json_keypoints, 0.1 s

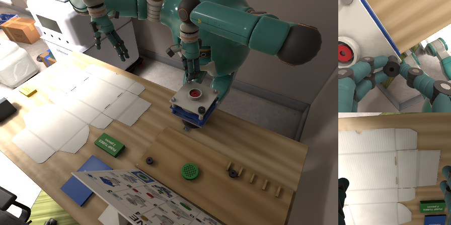R 438 -220 957, 0 0 -100, 0 100 0, 126, tips 0 -75 146, 12 74 147, -12 74 147. L 357 90 906, 1 0 -100, -59 -81 0, 13, tips 0 14 145, 12 -17 146, -12 -16 146. Base. Camera 882 392 1406, -51 -40 -77, -55 83 -7
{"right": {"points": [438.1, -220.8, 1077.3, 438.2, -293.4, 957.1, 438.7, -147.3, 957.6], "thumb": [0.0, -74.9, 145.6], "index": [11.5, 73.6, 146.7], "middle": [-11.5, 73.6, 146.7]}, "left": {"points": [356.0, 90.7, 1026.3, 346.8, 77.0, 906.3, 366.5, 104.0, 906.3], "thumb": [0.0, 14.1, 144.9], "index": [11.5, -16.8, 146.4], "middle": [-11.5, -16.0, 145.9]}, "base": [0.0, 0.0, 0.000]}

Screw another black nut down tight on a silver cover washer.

{"right": {"points": [438.3, -220.7, 1077.3, 438.3, -293.3, 957.0, 438.8, -147.2, 957.6]}, "left": {"points": [356.0, 90.8, 1021.3, 350.7, 82.4, 901.3, 362.5, 98.6, 901.3], "thumb": [0.0, -1.0, 138.5], "index": [11.5, -3.7, 141.5], "middle": [-11.5, -5.3, 142.1]}}
